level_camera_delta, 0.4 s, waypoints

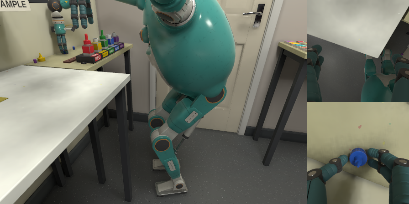R -528 234 1118, 1 100 1, 29 1 -96, 36, tips 0 -27 145, 12 26 146, -12 27 146. L -210 41 622, 0 100 0, -10 0 100, 126, tips 0 75 145, 12 -74 147, -12 -74 147. Base. Camera 1056, 0 46 89, 100 -1 0

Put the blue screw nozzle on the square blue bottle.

R500503500500500500488t500505500i500494501m500493500 L500500500 B500500500
